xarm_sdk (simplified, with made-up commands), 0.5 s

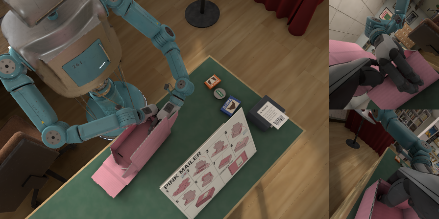R 463 60 830, 0 0 -100, 13 99 0, 6, tips 13 33 124, 18 52 124, 4 57 125. L 536 45 855, 11 -53 -84, -18 82 -55, 0, tips 32 -80 93, 29 -110 121, 5 -40 64. Base. Camera 876 -110 1949, -33 20 -92, 68 73 -9
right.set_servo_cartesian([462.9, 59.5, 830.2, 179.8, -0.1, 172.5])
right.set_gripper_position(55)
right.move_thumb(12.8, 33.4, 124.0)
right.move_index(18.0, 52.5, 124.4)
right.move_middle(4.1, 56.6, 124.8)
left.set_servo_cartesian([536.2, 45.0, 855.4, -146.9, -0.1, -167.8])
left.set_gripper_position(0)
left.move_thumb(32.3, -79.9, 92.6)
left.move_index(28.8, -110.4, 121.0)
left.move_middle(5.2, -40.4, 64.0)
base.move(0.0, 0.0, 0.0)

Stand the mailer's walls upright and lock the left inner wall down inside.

right.set_servo_cartesian([466.7, 58.8, 877.5, 179.8, 0.1, 172.1])
right.set_gripper_position(207)
right.move_thumb(13.3, 24.2, 124.1)
right.move_index(17.2, 66.6, 124.6)
right.move_middle(4.1, 66.9, 124.5)
left.set_servo_cartesian([533.4, 52.0, 847.3, -147.5, -0.2, -164.0])
left.move_thumb(32.9, -75.8, 96.6)
left.move_index(29.2, -111.1, 120.8)
left.move_middle(6.0, -40.1, 63.9)
base.move(-0.2, 0.0, 0.0)
